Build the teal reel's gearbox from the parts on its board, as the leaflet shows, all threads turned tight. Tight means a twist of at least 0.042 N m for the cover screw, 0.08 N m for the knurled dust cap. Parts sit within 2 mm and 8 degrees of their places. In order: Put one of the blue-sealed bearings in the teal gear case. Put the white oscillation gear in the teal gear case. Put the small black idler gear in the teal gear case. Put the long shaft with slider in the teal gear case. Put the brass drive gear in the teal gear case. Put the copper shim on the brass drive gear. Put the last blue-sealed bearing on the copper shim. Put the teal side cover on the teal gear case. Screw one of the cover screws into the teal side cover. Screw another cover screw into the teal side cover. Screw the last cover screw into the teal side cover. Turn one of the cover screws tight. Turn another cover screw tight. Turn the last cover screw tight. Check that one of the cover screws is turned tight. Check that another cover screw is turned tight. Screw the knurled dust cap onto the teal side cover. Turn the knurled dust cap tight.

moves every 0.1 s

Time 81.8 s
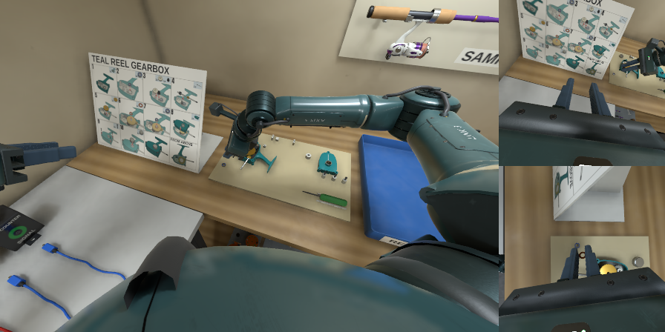C548 R484604358453582531524478595013e584555328 L414562317522557579597500474031e376578221 E480549

R537498527500523538500
R531501522499517532500
R519505514498511521500
R510506507499505511500
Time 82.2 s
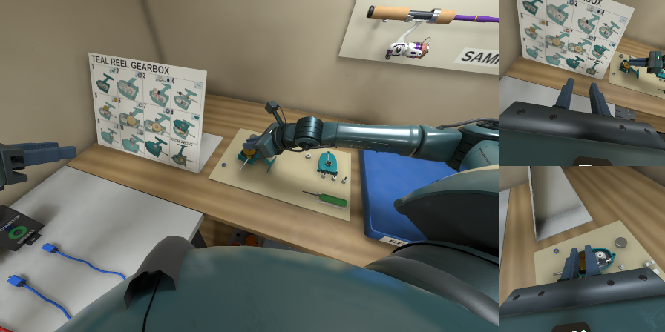C548 R497605367431556546554498584013e603560313 L414562317521557579597500474031e376578221 E480549

R503504503
R501502501500501501500
hold
R500500500500500500500
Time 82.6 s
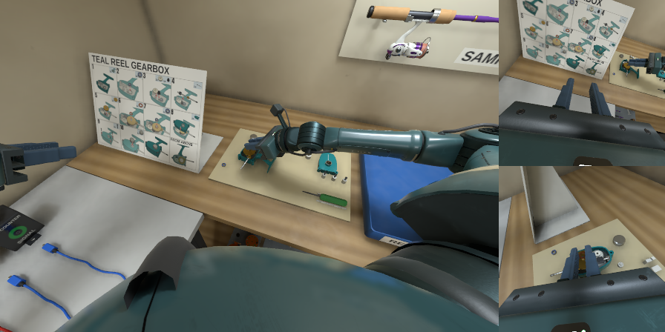C548 R498606368430553547556500583013e604561312 L414562317521557579597500474031e376578221 E480549

hold
hold
R499502500
R499504500
R499506500
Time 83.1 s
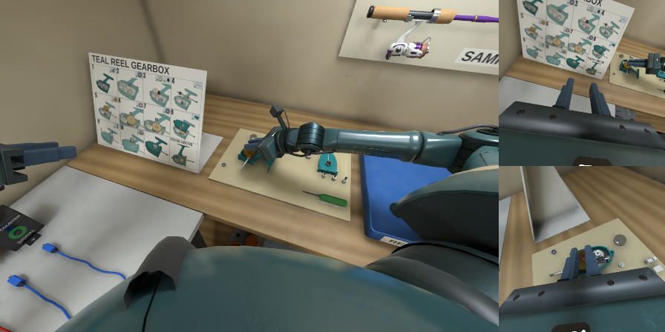C548 R497607368430553547556500583013e603562312 L414562317521557579597500474031e376578221 E480549

R499507500
R500507500
R500505500
hold
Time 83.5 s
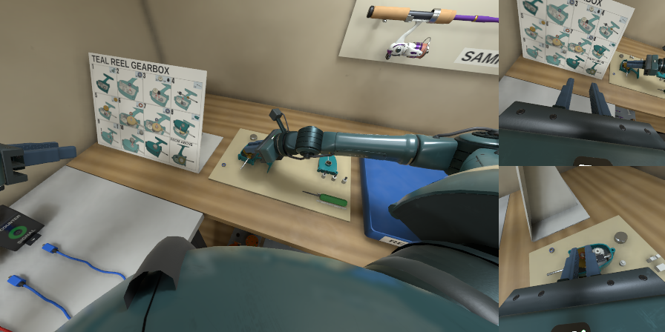C548 R497609368430553547556500583013e603563312 L414562317521557579597500474031e376578221 E480549

hold
hold
R500500500500499501506
hold
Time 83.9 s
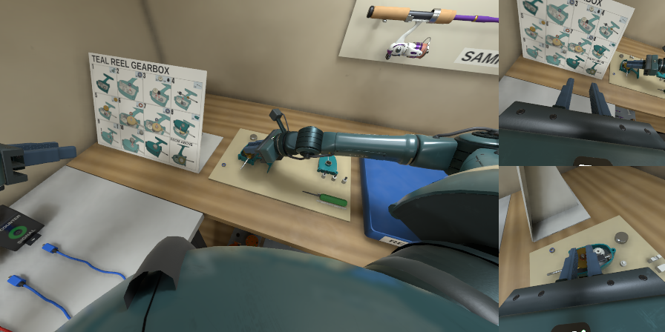C548 R497609368429553547555500583019e603563312 L414562317521557579597500474031e376578221 E480549

R500500500500500500500
hold
hold
hold
R500494499500500499500
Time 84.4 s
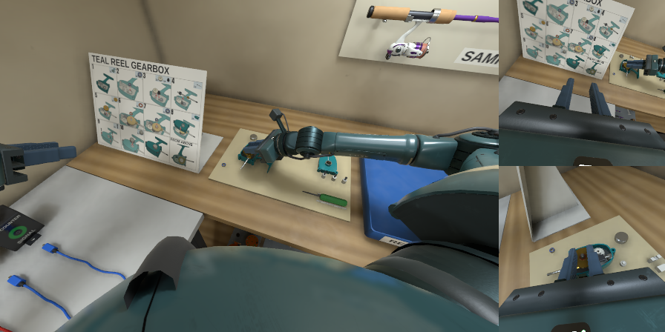C548 R497609368429553547555500583019e603563312 L414562317521557579597500474031e376578221 E480549

R499488499500499497500
R496485496500496488500
R491488491498492478503e484478522
R486496483495484466500
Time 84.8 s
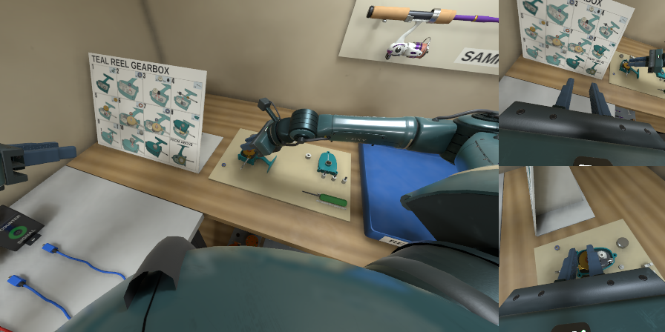C548 R494604365440569540547490588022e600557317 L414562317521557579597500474031e376578221 E480549

R484503479493478457504
R481506478490474456500
R479506481487474459500
R475509489487478468500
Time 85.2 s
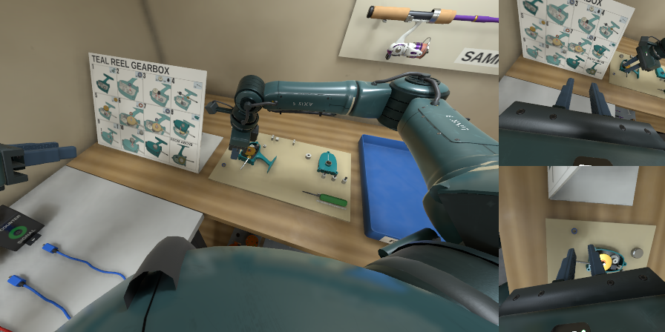C548 R486606357483598511502489599024e573549333 L414562317521557579597500474031e376578221 E480549

R472511496489484477500
R478512500492491486500
R487510501496495493500
R495506501
